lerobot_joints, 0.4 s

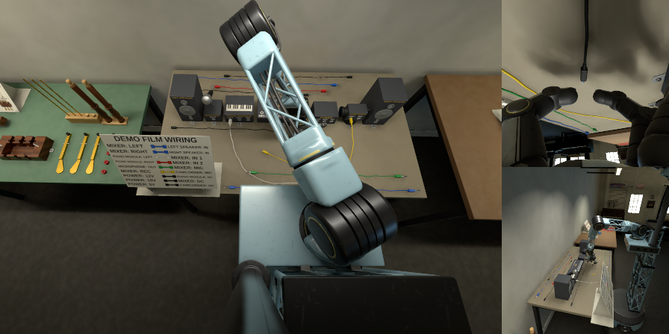R joints -27 77 -29 109 35 15 12, 550 -108 45, -15 -40 -90, 85 -51 8, 23, tips 0 -24 158, 30 125 157, 0 22 160, -30 122 160. Torso joints 786. Base. Head 0 69. Camera -4 204 1111, 36 0 -93, 0 -100 0
{"j1.pos": -27.3, "j2.pos": 77.1, "j3.pos": -29.4, "j4.pos": 109.2, "j5.pos": 35.3, "j6.pos": 14.8, "j7.pos": 12.5, "grip.pos": 15, "thumb_x.pos": 0.0, "thumb_y.pos": -23.8, "thumb_z.pos": 157.5, "index_x.pos": 30.3, "index_y.pos": 124.7, "index_z.pos": 156.8, "middle_x.pos": 0.0, "middle_y.pos": 22.0, "middle_z.pos": 160.0, "ring_x.pos": -30.3, "ring_y.pos": 121.7, "ring_z.pos": 159.7, "t1.pos": 786.4, "forward.pos": 0.0, "left.pos": 0.0, "turn_left.pos": 0.0, "pan.pos": 0.0, "tilt.pos": 68.8}

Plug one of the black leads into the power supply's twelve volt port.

{"j1.pos": -27.0, "j2.pos": 81.1, "j3.pos": -28.7, "j4.pos": 105.2, "j5.pos": 36.1, "j6.pos": 15.5, "j7.pos": 14.6, "grip.pos": 15, "thumb_x.pos": 0.0, "thumb_y.pos": -24.4, "thumb_z.pos": 157.7, "index_x.pos": 30.3, "index_y.pos": 124.4, "index_z.pos": 157.0, "middle_x.pos": 0.0, "middle_y.pos": 21.7, "middle_z.pos": 160.0, "ring_x.pos": -30.3, "ring_y.pos": 125.5, "ring_z.pos": 156.1, "t1.pos": 786.5, "forward.pos": 0.0, "left.pos": 0.0, "turn_left.pos": 0.0, "pan.pos": 0.0, "tilt.pos": 68.6}
